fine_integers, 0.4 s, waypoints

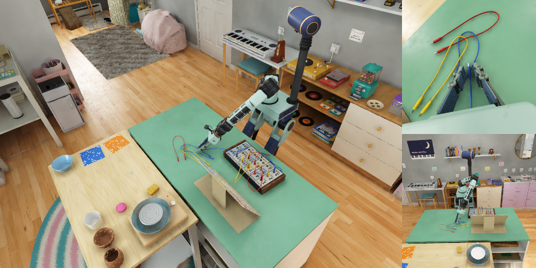R 617 -51 24, 49 -42 -76, -65 -76 0, 26. Base. Camera 1296 1012 1342, -40 -61 -68, -81 59 -6
61719,-5088,2399,25763,-9559,9420,2579,0,0,0

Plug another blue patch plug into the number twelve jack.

61519,-4750,2657,25800,-9593,9335,2586,2,4,0
